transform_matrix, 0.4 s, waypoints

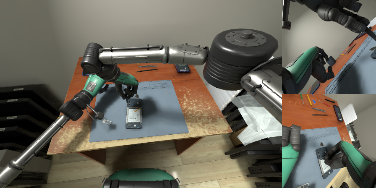R 446 65 851, -25 2 -97, 60 -78 -18, 0, tips 16 36 125, 21 47 122, 4 52 123, -9 33 67, -19 34 62. L 555 162 822, 74 -24 -63, -53 37 -76, 11, tips 17 -29 106, 18 -65 108, 7 -44 74, -10 -40 66, -21 -39 60. Base. Head 0 44. Camera 148 0 1258, 60 0 -80, 0 -100 0
right matrix: 0.757 0.603 -0.251 0.446 0.627 -0.778 0.024 0.065 -0.181 -0.176 -0.968 0.851; gripper: 0.000; thumb: 0.016 0.036 0.125; index: 0.021 0.047 0.122; middle: 0.004 0.052 0.123; ring: -0.009 0.033 0.067; little: -0.019 0.034 0.062
left matrix: -0.416 -0.534 0.736 0.555 -0.898 0.369 -0.241 0.162 -0.143 -0.761 -0.633 0.822; gripper: 0.011; thumb: 0.017 -0.029 0.106; index: 0.018 -0.065 0.108; middle: 0.007 -0.044 0.074; ring: -0.010 -0.040 0.066; little: -0.021 -0.039 0.060
base: 0.000 0.000 0.000
head: 0.003 0.766

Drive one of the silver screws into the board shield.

right matrix: 0.875 0.420 -0.240 0.446 0.449 -0.890 0.078 0.064 -0.181 -0.176 -0.968 0.850; thumb: 0.015 0.041 0.123; index: 0.021 0.046 0.121; middle: 0.004 0.050 0.122; ring: -0.009 0.032 0.068; little: -0.019 0.033 0.063
left thumb: 0.017 -0.028 0.106
head: 0.004 0.766
